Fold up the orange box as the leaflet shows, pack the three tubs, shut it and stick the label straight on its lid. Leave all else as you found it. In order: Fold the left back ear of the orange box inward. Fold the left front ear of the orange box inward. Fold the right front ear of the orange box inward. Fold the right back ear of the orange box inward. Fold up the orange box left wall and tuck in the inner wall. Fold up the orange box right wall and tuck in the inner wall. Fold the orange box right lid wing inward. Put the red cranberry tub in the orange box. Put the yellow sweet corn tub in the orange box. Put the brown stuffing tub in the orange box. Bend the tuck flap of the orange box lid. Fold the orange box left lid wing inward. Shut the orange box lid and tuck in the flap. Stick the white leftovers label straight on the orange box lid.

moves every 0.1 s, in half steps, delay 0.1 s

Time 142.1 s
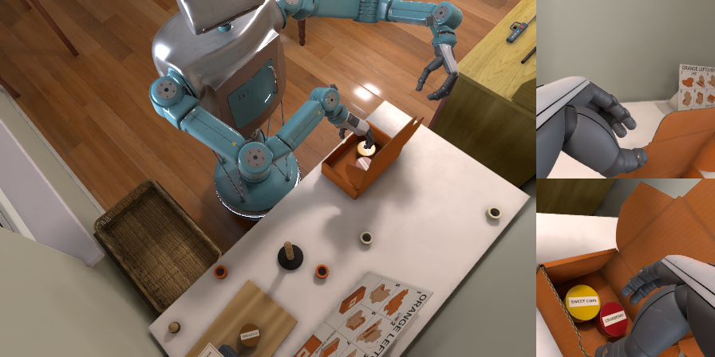C563 R533774412503600499590497458068t515505624i521588626m504588625e461730372 L590731429436556447436500577027t515474624i521433626m504432625e557733520

R389494425497514498500t500492500i500508500m500508500e412508420
R392496418497516498500e404504424
R397498407498516496500e395498430
R409502398498516499500e388494437
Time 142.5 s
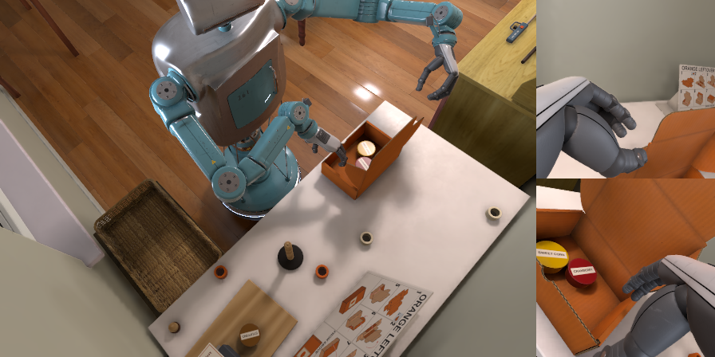C563 R512772394506600497585493448084t515497624i521596626m504596625e441731355 L590731429437556447436500577027t515474624i521433626m504432625e557733520

R446502381499514502500e398484449
R483504368502512504500e419480465
R503504361504512505500e437476474
R509504357502514504500e451476482
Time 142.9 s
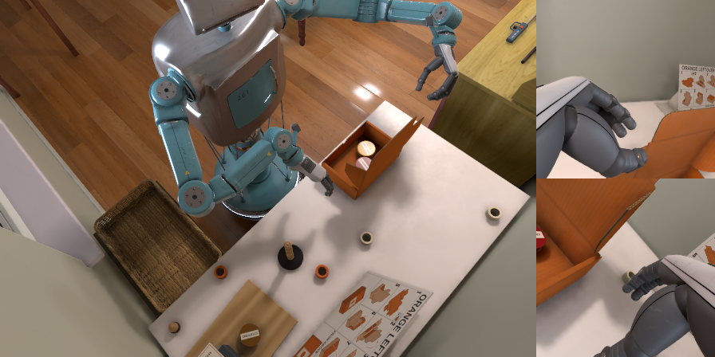C563 R508773370504600498581496441084t515497624i521596626m504596625e423727347 L590731429437556447436500576027t515474624i521433626m504432625e557733520

R510502358500512503500
R512504360502510504500
R513504361503510502500
R512502360502512501500
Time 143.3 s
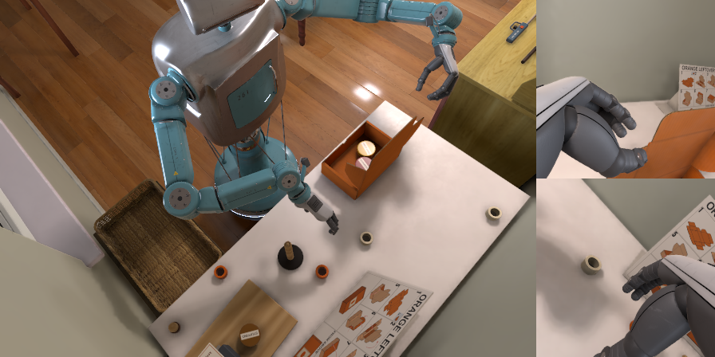C563 R511774337501600500575500434084t515497624i521596626m504596625e419723345 L590731429437556447436500576027t515474624i521433626m504432625e557732520

R494504364502512501500
R475504369500510500500e491488496
R452506373497508500500e478488493
R438504379497508500500e469492495
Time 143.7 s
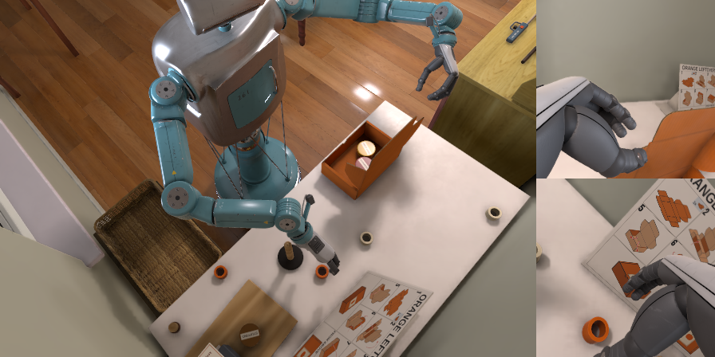C563 R505775309500600500571500429084t515497624i521596626m504596625e417721344 L590731429437556447436500577027t515474624i521433626m504432625e557733520

R420504396500512500500e456496495
R405506410500514500500e446496495
R399506418498516499500e444498496
R398504419498516499500e447496498
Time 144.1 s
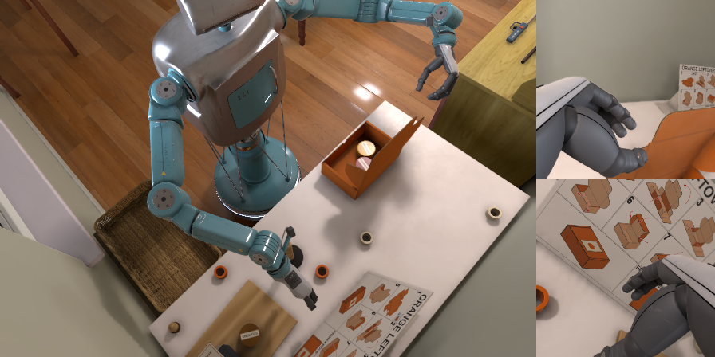C563 R488775292500600500564500423084t515497624i521596626m504596625e407720343 L590731429437556447436500577027t515474624i521433626m504432625e557733520

R398506419500516500500e458498499
R399506421500514500500e467496501
R406512425500512500500
R416520433499510502500
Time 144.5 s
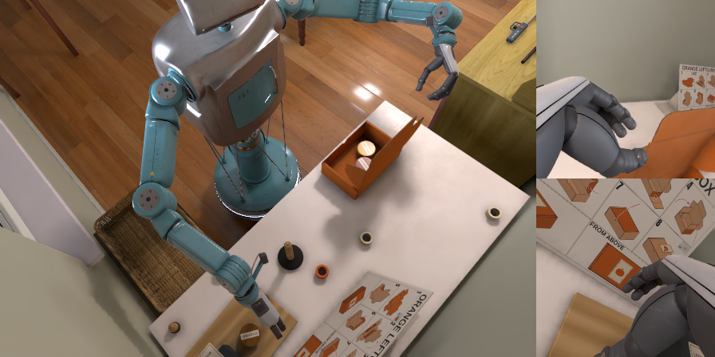C563 R465778273500600500555500417084t515497624i521596626m504596625e400720343 L590731429437556447436500577027t515474624i521433626m504432625e557732520

R428538446499506502500
R445546460
R469532477
R490510493
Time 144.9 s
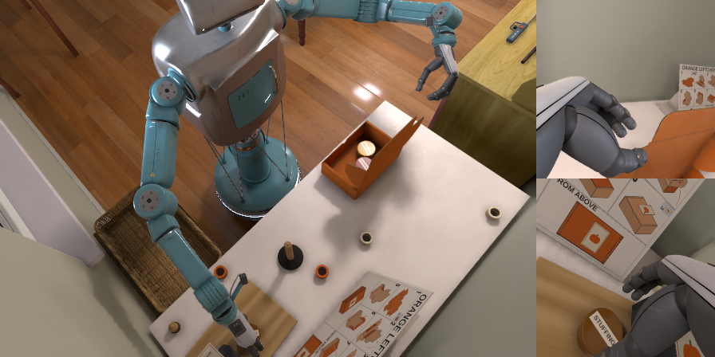C563 R455785266500600500554500416084t515497624i521596626m504596625e401723344 L590731429437556447436500577027t515474624i521433626m504432625e557732520

R500500500
hold
hold
R499522502
R498542503
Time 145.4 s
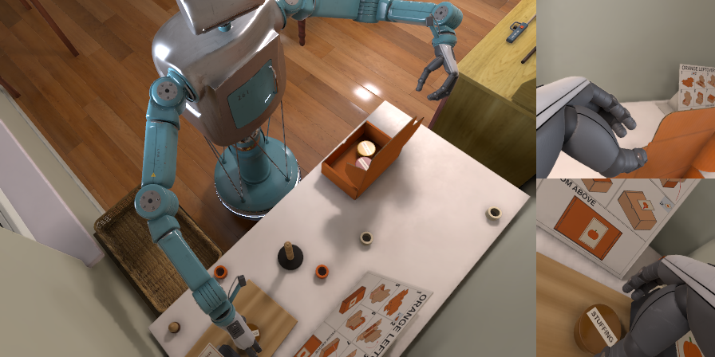C563 R455786266500600500554500416084t515497624i521596626m504596625e401724344 L590731429437556447436500577027t515474624i521433626m504432625e557732520

R497548500
R498538499t500503500i500498500m500497500
R500524500t500508500i500493500m500492500
R500512500t500512500i500489500m500488500
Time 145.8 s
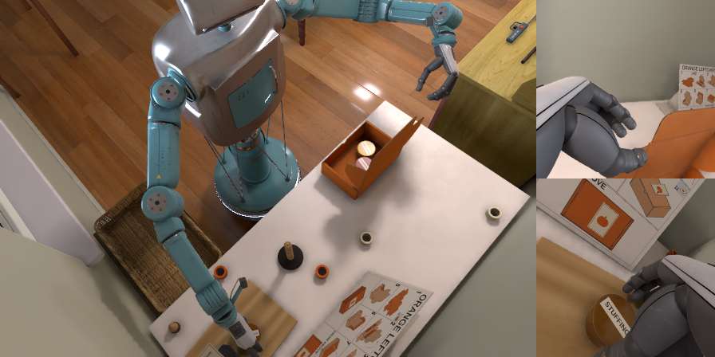C563 R455794266500600500554500416078t515500624i521593626m504593625e404728345 L590731429437556447436500577027t515474624i521433626m504432625e557732520

R500506500t500511500i500489500m500488500
R500504500t500511500i500489500m500494500
Rt500503500i500496500m500495500
Ri500499500m500499500
Rt501508500i499496500m500497500
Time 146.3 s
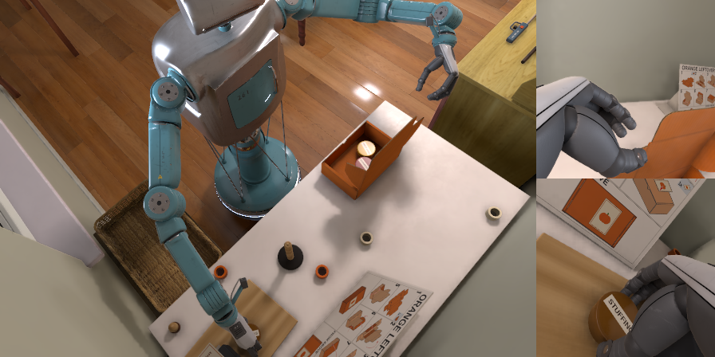C563 R455795266500600500554500416060t515508625i521583626m504582626e404728345 L590731429437556447436500577027t515474624i521433626m504432625e557732520

Rt501516499i499492499m500496499
Rt501516499i500491499
R500482500t501517499i500489499m501493499
R500448500t501516498
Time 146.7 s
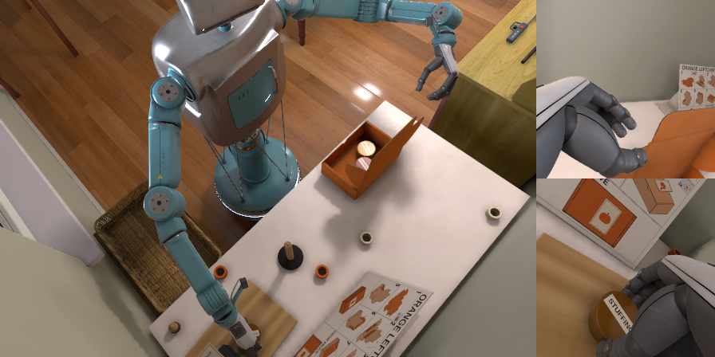C563 R455795266500600500554500416058t515510625i521583625m503582625e404728345 L590731429437556447436500577027t515474624i521433626m504432625e557732520

R510422507
R527416520e472458491
R553434542e483466493
R577462564500496500500e495482496
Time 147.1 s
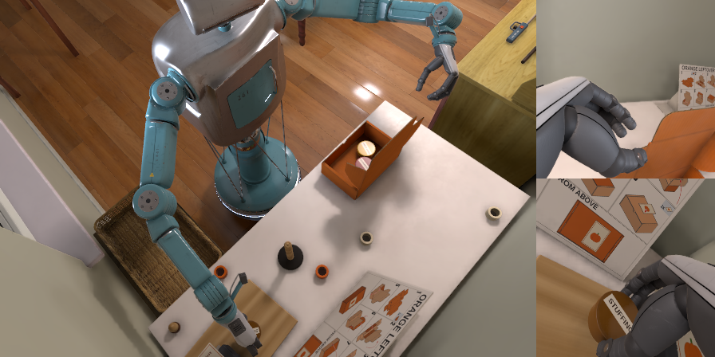C563 R459780269500600499554500416057t515510624i521583625m504582625e398720343 L590731429437556447436500577027t515474624i521433626m504432625e557733520

R592484578500492500500e511496498
R595492580502492501500e526500499
R597492581503492500500e534502498
R597492581501490498500e541502498
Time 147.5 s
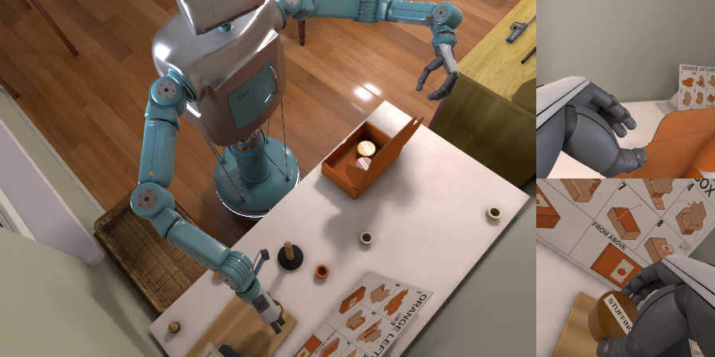C563 R477776285499600500557500418057t515510624i522583625m504582625e403720343 L590731429437556447436500577027t515474624i521433626m504432625e557733520

R598494580500484500500
R602494578500478500500
R595496583501480498500
R583494593501486498500
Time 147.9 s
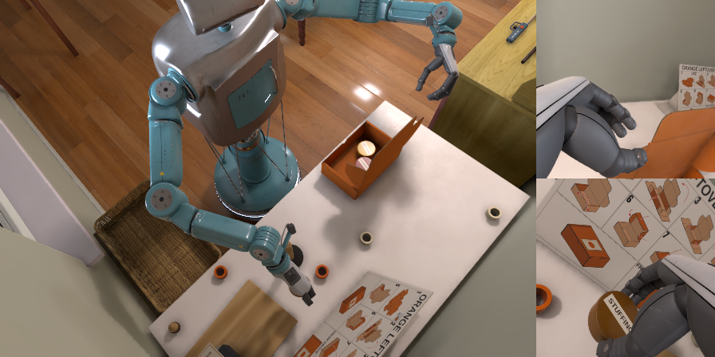C563 R498775302500600500567500426057t515510624i522583625m504582625e414721344 L590731429437556447436500577027t515474624i521433626m504432625e557733520

R566494606500490500500e536502505
R554496615500494500500e534500505
R532496621500496500500
R508496628500496497500
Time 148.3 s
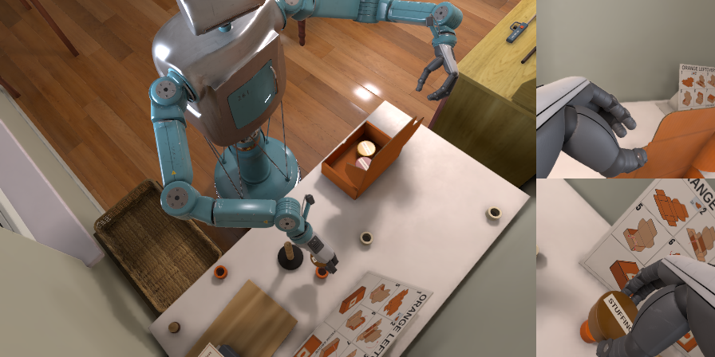C563 R511774325500600500572500430057t515510624i522583625m504582625e420722345 L590731429437556447436500577027t515474624i521433626m504432625e557733520

R490496632498494496500
R486496634497494498500
R489498633498494499500e520510507
R493498634498494499500e537508510
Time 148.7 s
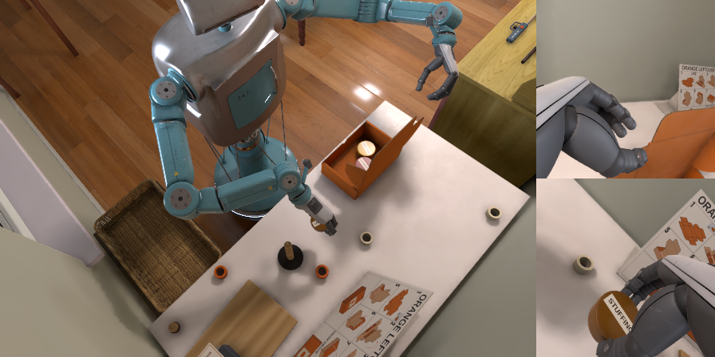C563 R509773356503600497574496433057t515510624i522583625m504582625e421725346 L590731429437556447436500577027t515474624i521433626m504432625e557733520

R496496634500494497500
R497496635498492496500
R513498627498492499500
R540502614500492503500
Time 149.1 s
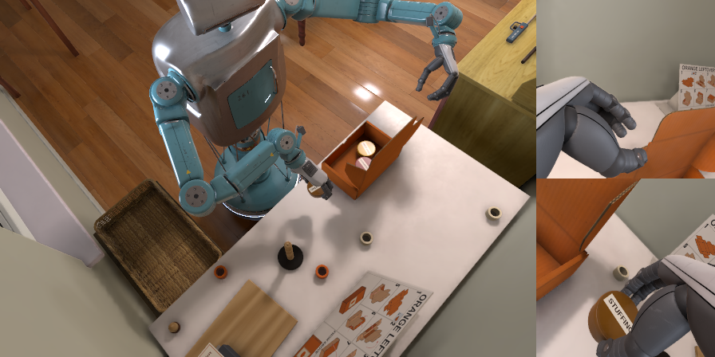C563 R508773381505600496577493437057t515510624i522583625m504582625e434729351 L590731429437556447436500577027t515474624i521433626m504432625e557733520

R564504602502494504500e602508558 L499500494
R577504591504494505500e598502565 L499500482498498503500
R585508563505504504500e586502566 L496498472496496505500
R588516523506518505500e570504564 L495498469498494503500
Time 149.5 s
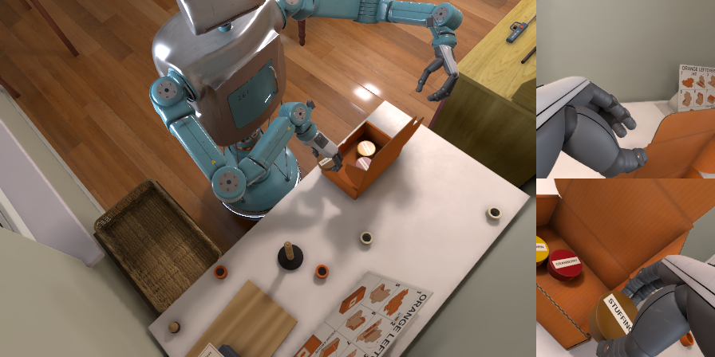C563 R522773402502600498580497440057t515510624i522583625m504582625e454731365 L590731427436555446435500576027t515474624i521433626m504432625e557733518

R572538496505522504500e545510550 L495496469498494503500
R544566490 L495496469496494502500
R520586493 L494498468496496502500
R508592493 L494498468496496505500
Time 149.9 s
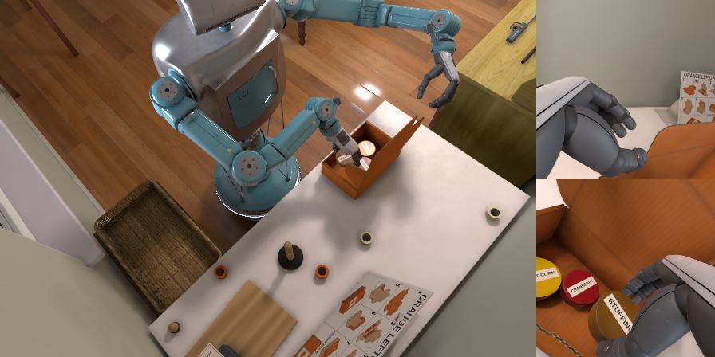C563 R535786403500600500572500431057t515510624i522583625m504582625e460735373 L589730419438552442432500573027t515474624i521433626m504432625e558734515

R501578496 L497498478498496503500
R500552497 L498500489
R498528499500502500500t500508500i500495500m500497500e499506504
Rt500501500i500500501m500499500
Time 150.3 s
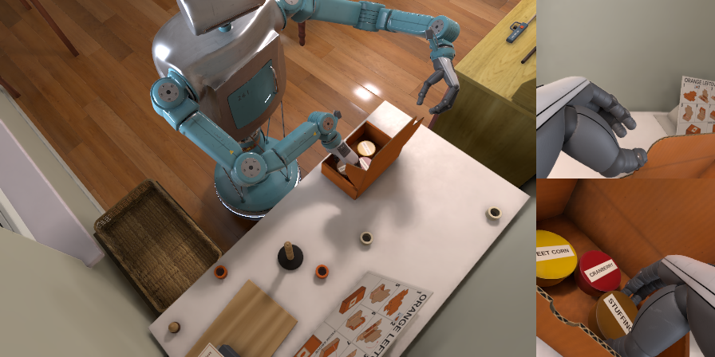C563 R535798402500600500572500431057t515510624i522583625m504582625e458741375 L588730416438550440431500572027t515474624i521433626m504432625e558735513

R498506499t500499500i500501500m500501500
Rt500499500i500502500m500502500
Rt500498500i500502500m500503500
Rt500497500i500503500m500503500
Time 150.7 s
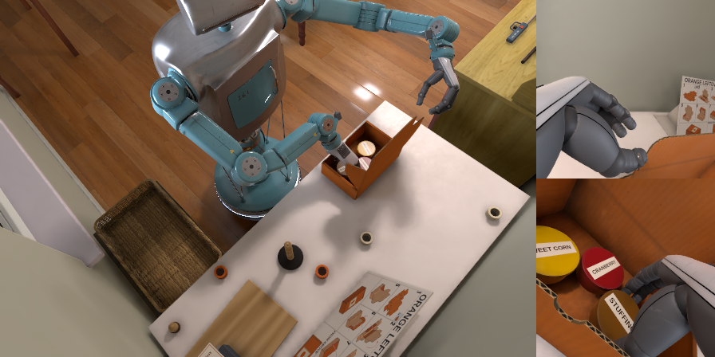C563 R535798402500600500572500431061t515508624i522585626m504583626e458741376 L588730416438550440431500572027t515474624i521433626m504432625e558735513

Rt500496500i500503500m500505500
hold
R500500500
R500500500t500498500
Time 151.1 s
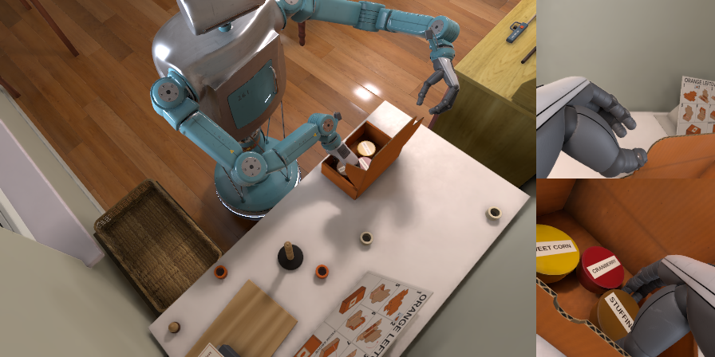C563 R535798402500600500572500431069t515505625i521588626m504588626e458741375 L588730416438550440430500572027t515474624i521433626m504432625e558735513

Rt500498500
hold
Ri499501500
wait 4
L500498503
hold
hold
hold
